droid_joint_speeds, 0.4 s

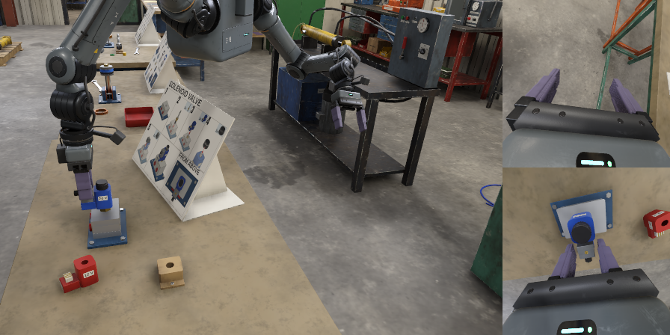R joints -30 128 -88 114 29 12 -123, 11 -649 120, 0 0 -100, 66 -75 0, 42. L joints 24 34 -30 113 -66 -32 -102, 487 79 129, 39 -57 -73, -68 -71 19, 94. Torso joints 489. Base. Camera 688 -1261 619, -34 82 -45, 91 41 5

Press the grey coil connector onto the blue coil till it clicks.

[0.02, 0.07, -0.05, 0.04, 0.03, 0.03, 0.01, 0.56, 0.00, 0.00, 0.00, 0.00, 0.00, 0.00, 0.00, 0.00, 0.000, 0.000, 0.000, 0.000]
